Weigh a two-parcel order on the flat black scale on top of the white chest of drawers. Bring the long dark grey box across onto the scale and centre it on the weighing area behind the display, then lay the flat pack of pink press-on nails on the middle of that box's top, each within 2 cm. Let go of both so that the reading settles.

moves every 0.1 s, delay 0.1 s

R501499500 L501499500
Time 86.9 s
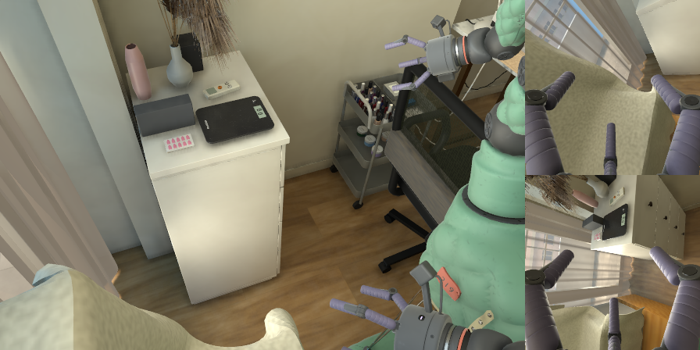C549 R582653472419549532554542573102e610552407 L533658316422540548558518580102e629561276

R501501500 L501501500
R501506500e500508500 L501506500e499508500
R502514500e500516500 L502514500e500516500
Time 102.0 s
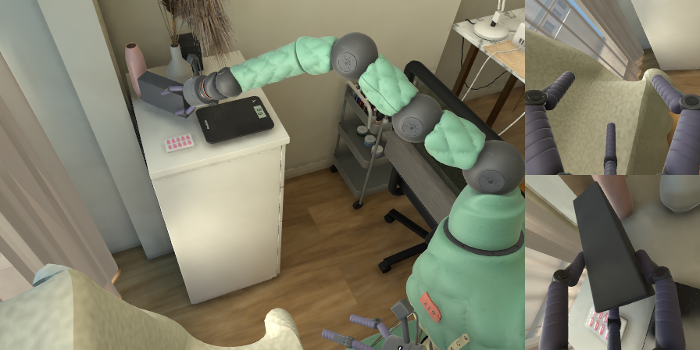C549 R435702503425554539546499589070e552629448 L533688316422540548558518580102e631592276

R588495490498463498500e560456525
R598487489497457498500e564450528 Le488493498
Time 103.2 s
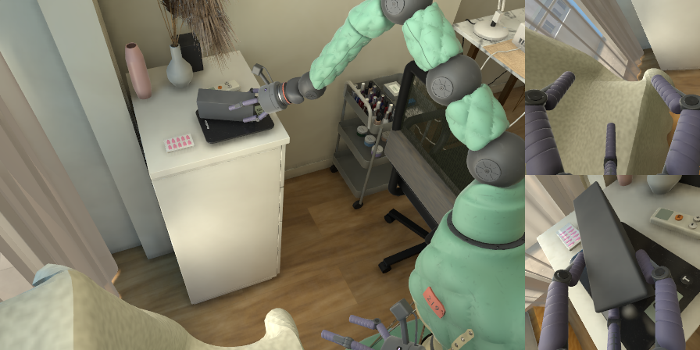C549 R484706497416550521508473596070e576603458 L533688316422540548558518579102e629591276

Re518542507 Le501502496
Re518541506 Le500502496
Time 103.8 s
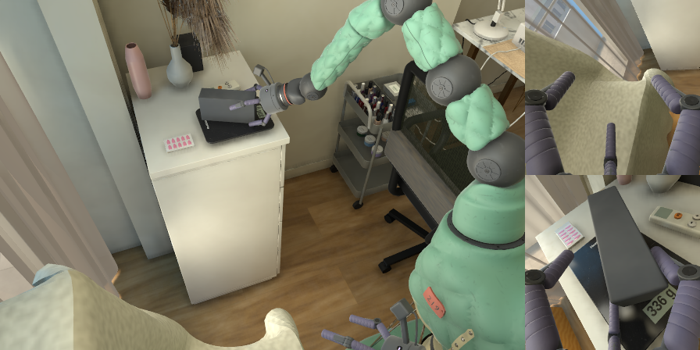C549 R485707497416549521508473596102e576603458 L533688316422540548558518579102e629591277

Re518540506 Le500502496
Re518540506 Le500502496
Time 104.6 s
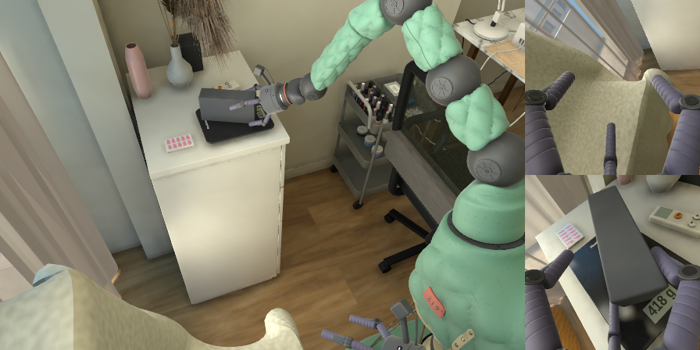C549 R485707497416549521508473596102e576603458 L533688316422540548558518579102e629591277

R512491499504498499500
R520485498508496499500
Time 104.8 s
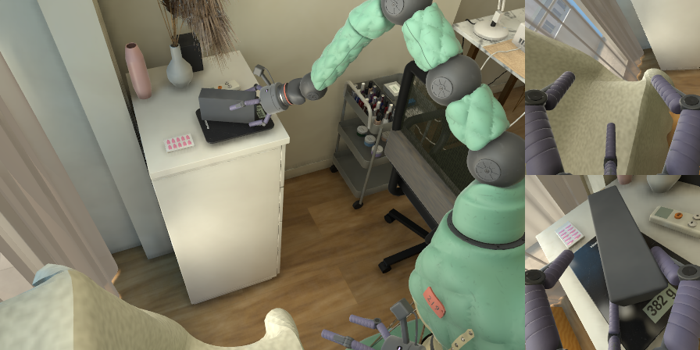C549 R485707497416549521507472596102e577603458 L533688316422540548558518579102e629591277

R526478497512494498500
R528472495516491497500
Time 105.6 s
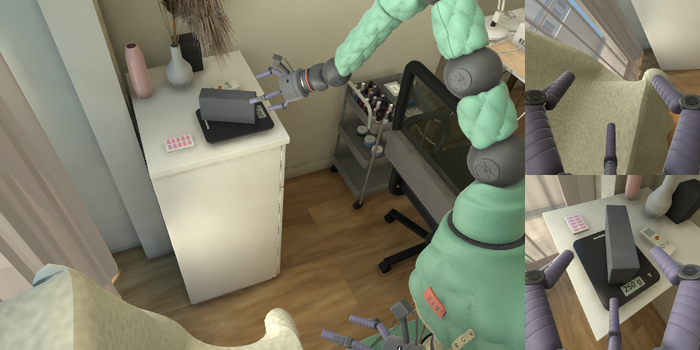C549 R499692493415549522490445583102e588589452 L533688316422540548558518580102e629591277

hold
hold
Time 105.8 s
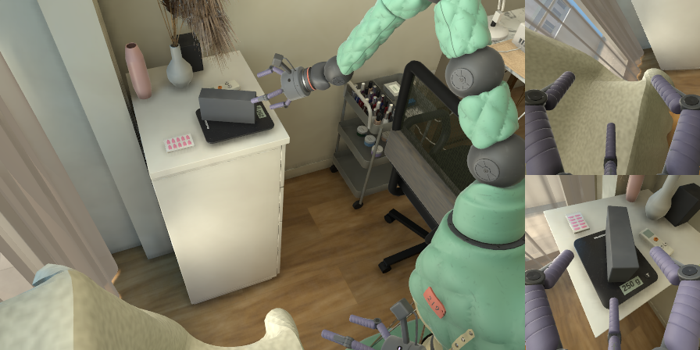C549 R499691493415549522489444582102e589588451 L533688316422540548558518579102e629591277

hold
R492498492502498500500e499505496 Le504504501
R482498483506494499500
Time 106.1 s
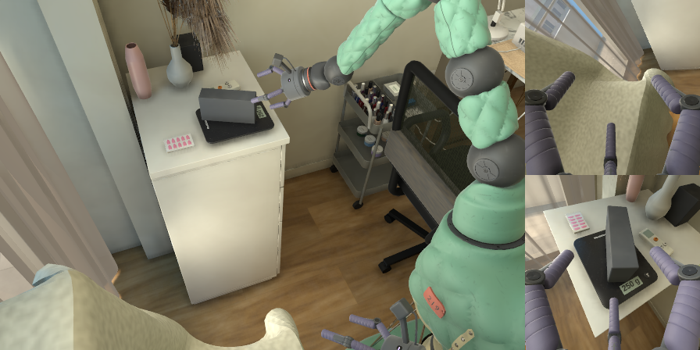C549 R499691493415549522488444582102e590588451 L533688316422540548558518579102e629591277

R470499474510490499500
R462499469513486499500
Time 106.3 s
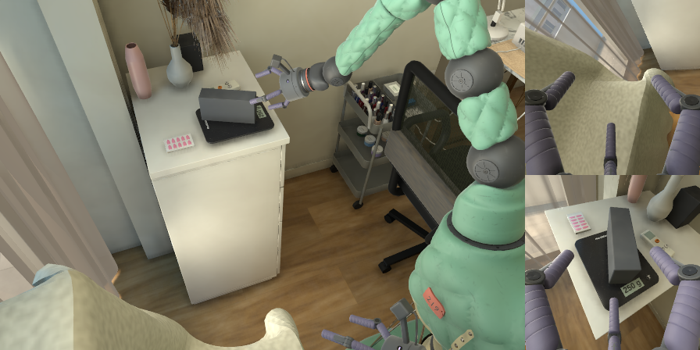C549 R497691491415549521487442580102e589589450 L533688316422540548558518580102e630592277

R458501469515483498500
R458503471517482498500
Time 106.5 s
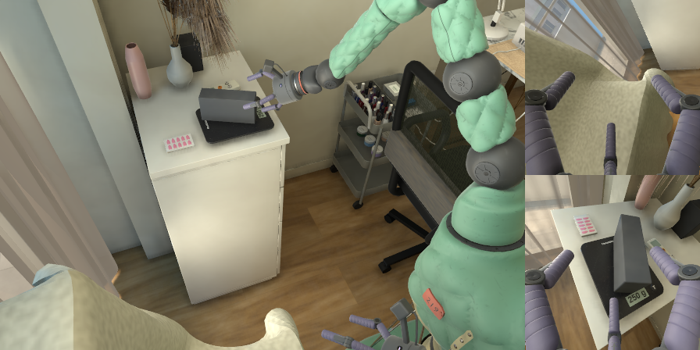C549 R492691487414548518481437575102e587590449 L533688316422540548558518580102e631592277

R458503475517482498500
R459504478517482498500
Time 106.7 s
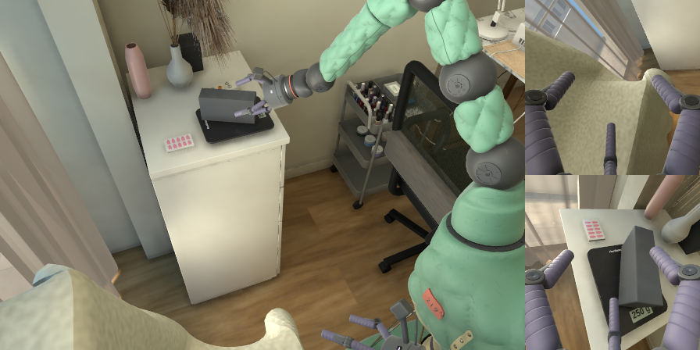C549 R484692482413548514473431567102e583592449 L533688316422540548558518580102e631592277

R459504482517482498500
R459505485518482498500
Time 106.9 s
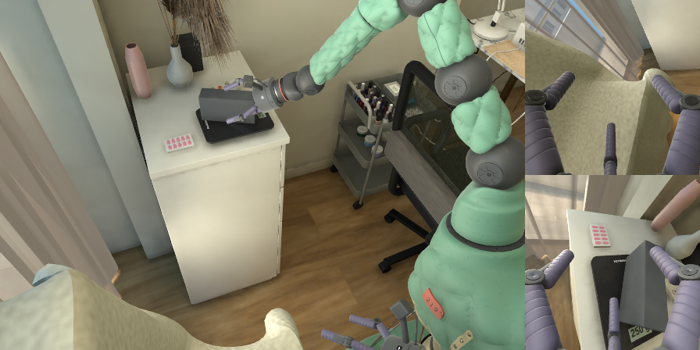C549 R478693479413548510466426557102e580594449 L533688316422540548558518580102e631592277

R459506488518482497500
R458507490518482498500
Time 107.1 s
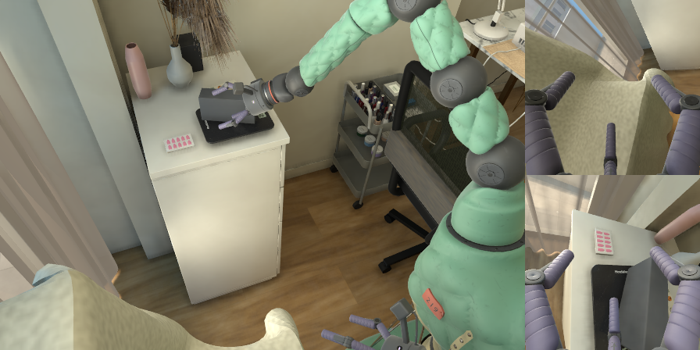C549 R471694476413548506459421546102e576597450 L533688316422540548558518580102e631592277

R456508494517482498500
R455509497517482498500
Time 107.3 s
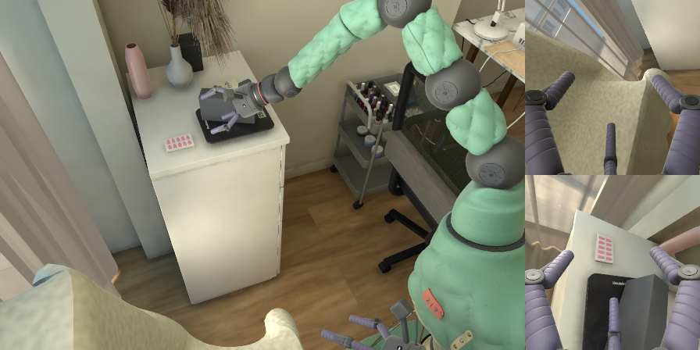C549 R464695475413549502454418533102e572601450 L533688316422540548558518580102e631592277

R452510501517482498500
R451512504517483498500
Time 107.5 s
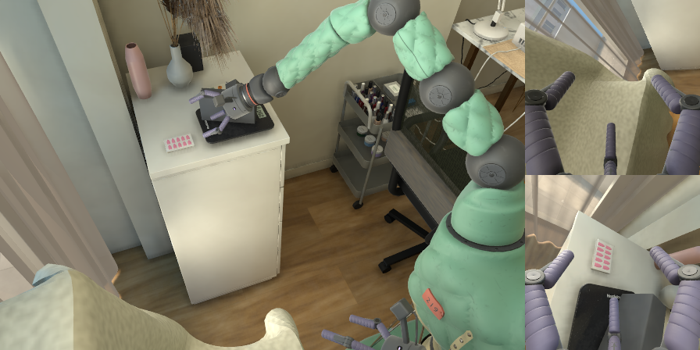C549 R458697474413550499451416524102e567606450 L533688316422540548558518580102e631592277

R454511505514486498500
R460510506511489498500
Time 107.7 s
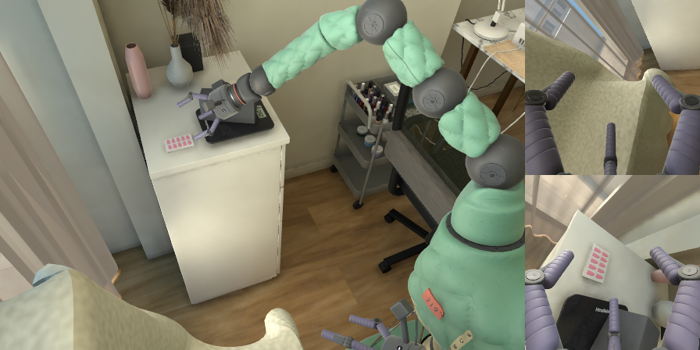C549 R448699474415552494448415508102e563612451 L533688316422540548558518580102e631592277

R474505505
hold
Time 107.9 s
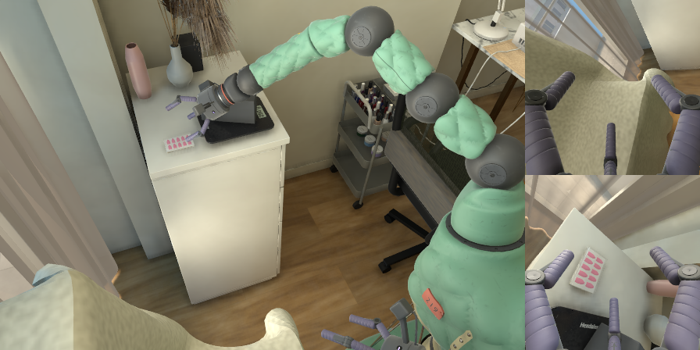C549 R441701475416554491446416498102e558618451 L533688316422540548558518580102e631592277

hold
hold
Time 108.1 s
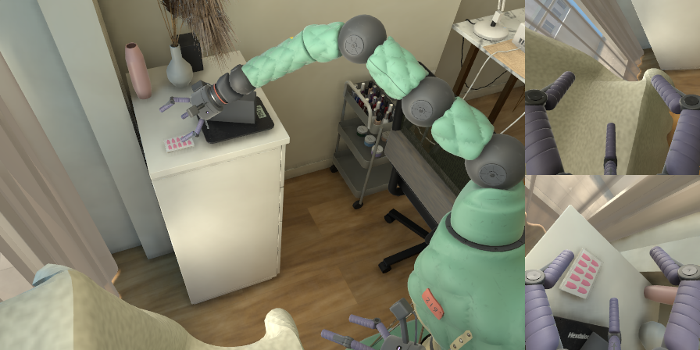C549 R438702476417555491446416495102e556622451 L533688316422540548558518579102e631592277

hold
hold
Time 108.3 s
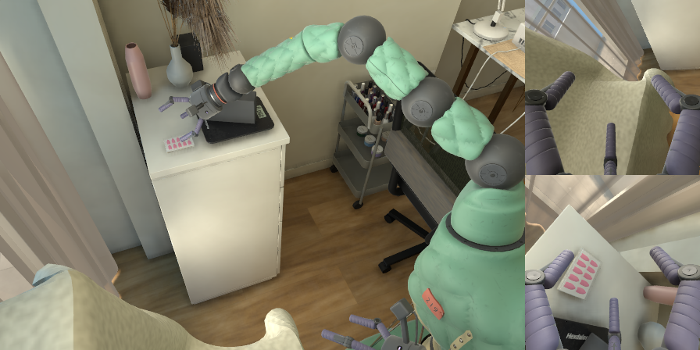C549 R437702476417554491446416494102e556622451 L533688316422540548558518580102e631592277

hold
hold
R501499499
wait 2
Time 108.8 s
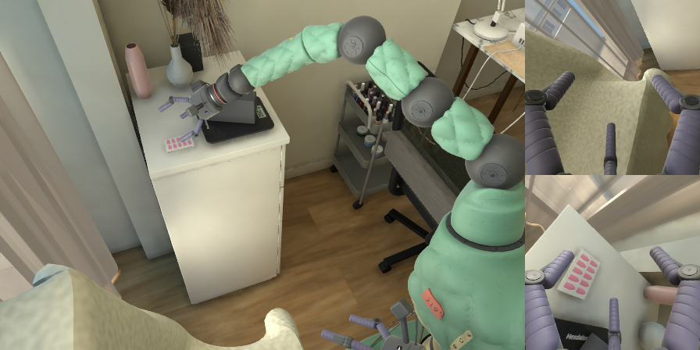C549 R437702476417554491446416494102e556622451 L533688316422540548558518580102e631592277

hold
hold
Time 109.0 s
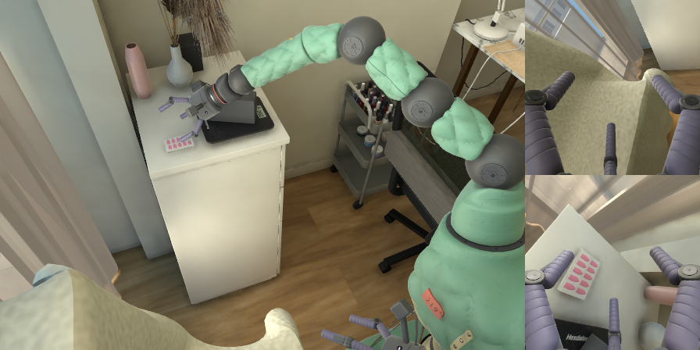C549 R437703476417554491446416495102e556622451 L533688316422540548558518580102e631592277

R500510500 Le503504501
R498522501
R497532501
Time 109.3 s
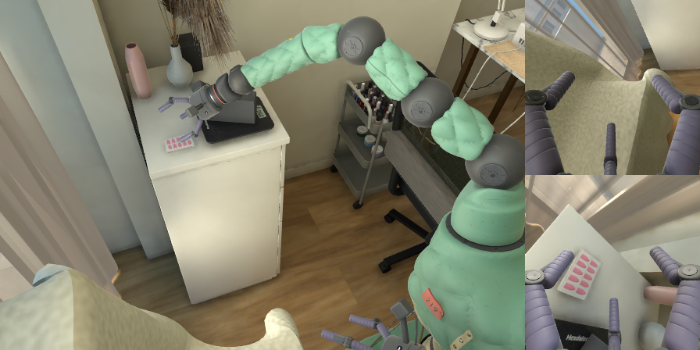C549 R437703476417554491446416494102e556623451 L533688316422540548558518580102e631592277

R497532501
R498527501
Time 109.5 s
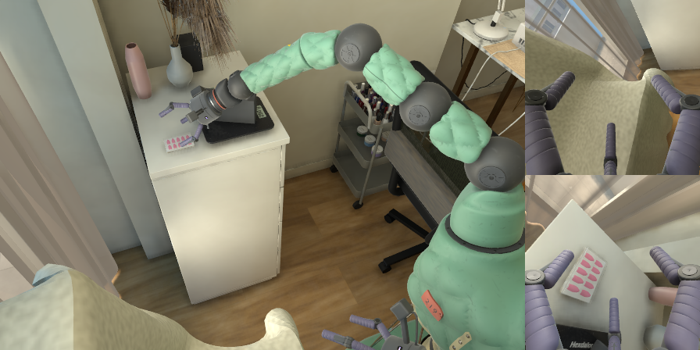C549 R436709476417555490446416494102e554627451 L533688316422540548558518579102e632593277

R501522499
R501513500501500500500
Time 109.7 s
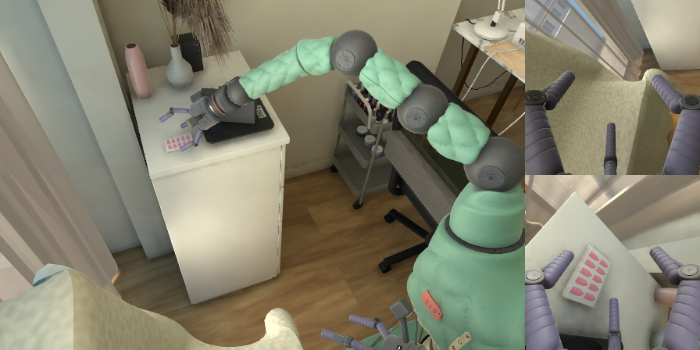C549 R436714477417555490446416494102e553631452 L533688316422540548558518579102e632593277

hold
hold
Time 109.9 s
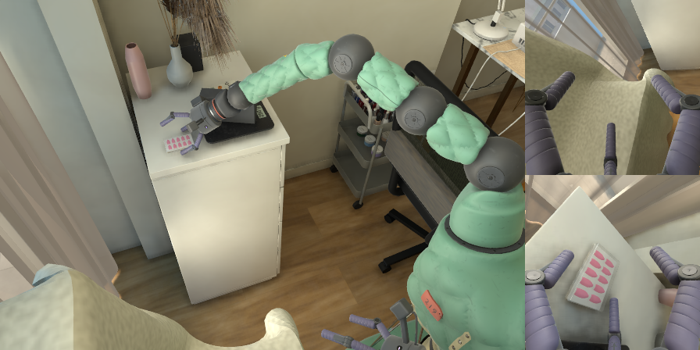C549 R435717477417554491446416494102e552633452 L533688316422540548558518579102e632593277

R502499499500500500463
hold
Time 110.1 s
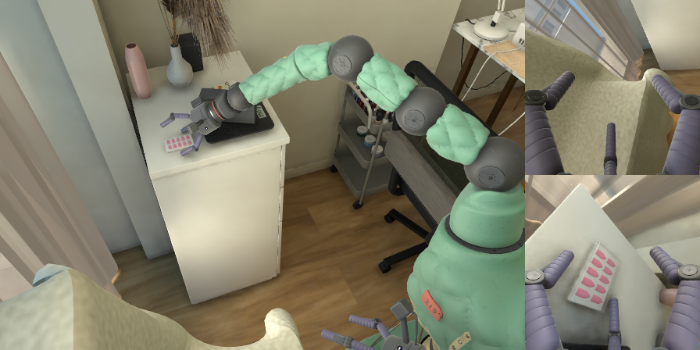C549 R435717477417555491446416494102e552634452 L533688316422540548558518579102e632593277

hold
hold
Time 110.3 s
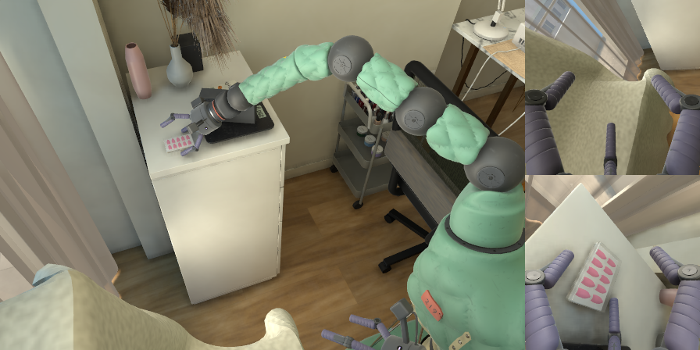C549 R436718477417555491446416494102e552634452 L533688316422540548558518579102e632593277

hold
hold
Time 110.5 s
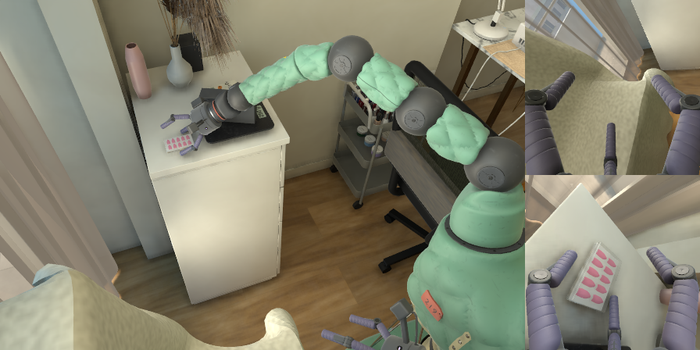C549 R436718477417555491446416494089e552634452 L533688316422540548558518579102e632593277

hold
hold
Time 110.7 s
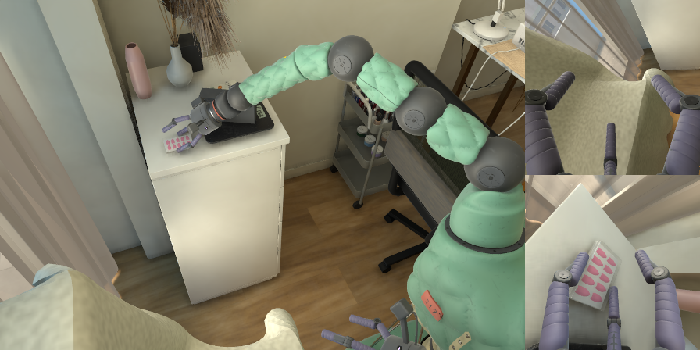C549 R436717477417555491446416494069e552634452 L533688316422540548558518579102e632593277

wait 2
R502485500500500500506 Le503504501
R505471501500501500500
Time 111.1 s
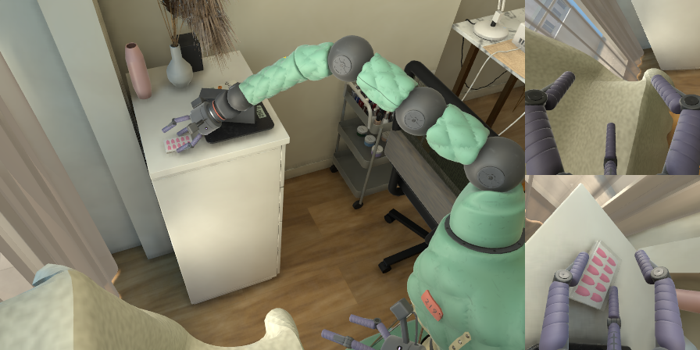C549 R436718477417555491446416494069e552634452 L533688316422540548558518579102e632593277

R513454505500504500500
R523442509500509500500
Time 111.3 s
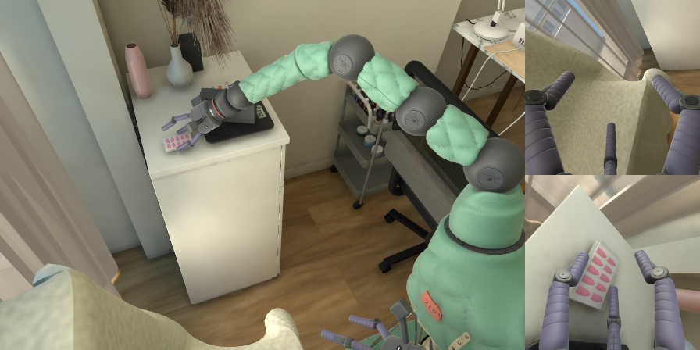C549 R436715477417555491446416494069e553632452 L533688316422540548558518580102e633593278

R533437514500513500500
R538440516500514500500
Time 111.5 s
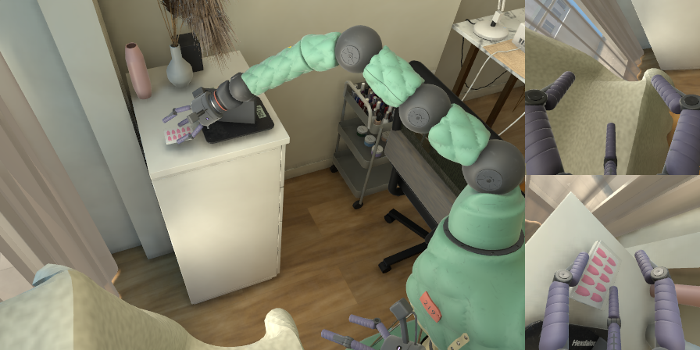C549 R438707478416555494446416496069e556625451 L533688316422540548558518579102e633593278

R537448515500512500500
R531459512500510500500
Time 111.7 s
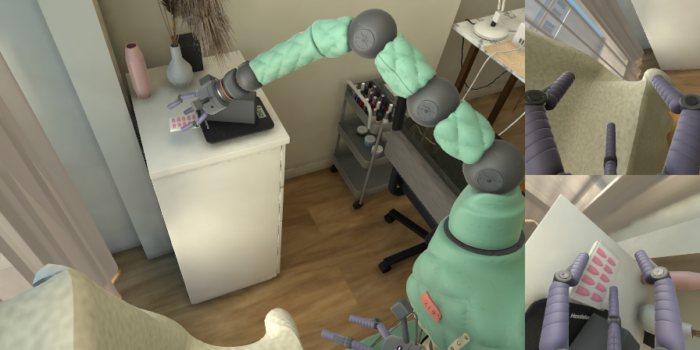C549 R444697481416554501446416501069e562615450 L533688316422540548558518579102e633593278

R521474508
R511486504
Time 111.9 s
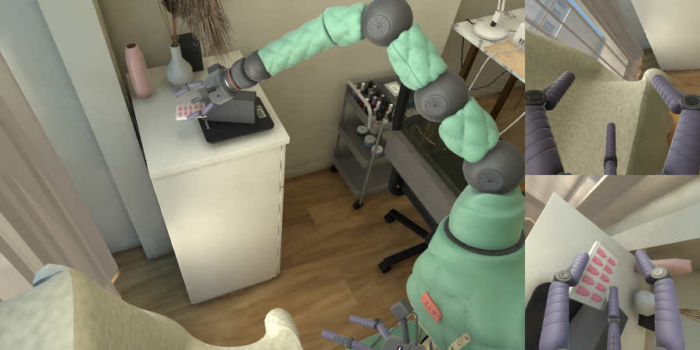C549 R449689483416554506446416504069e567608449 L533688316422540548558518579102e633593278

R505494501
hold
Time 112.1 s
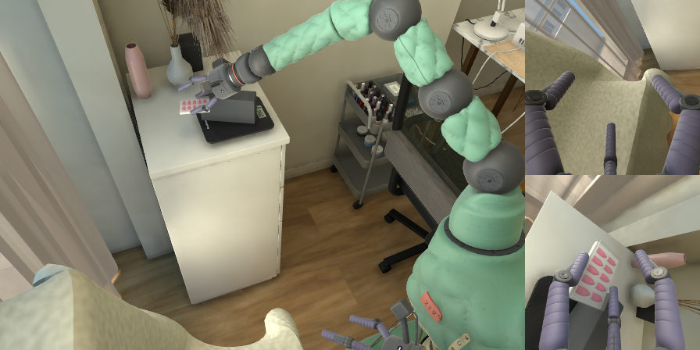C549 R451687484416554508446416505069e569606448 L533688316422540548558518579102e633593278

hold
hold
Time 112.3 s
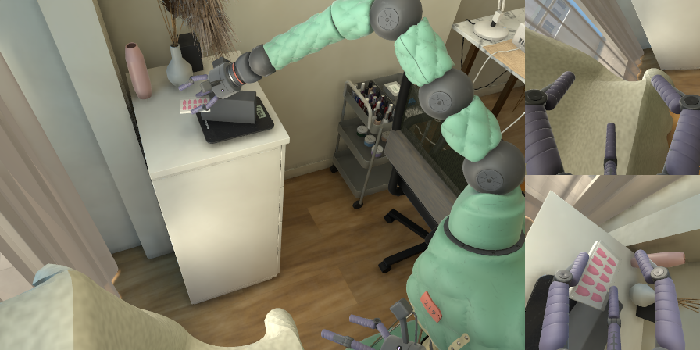C549 R452686485417555508446416505069e569606448 L533688316422540548558518579102e633593278

R509497506500502500500
R517497514500504500500
R529497524500509500500
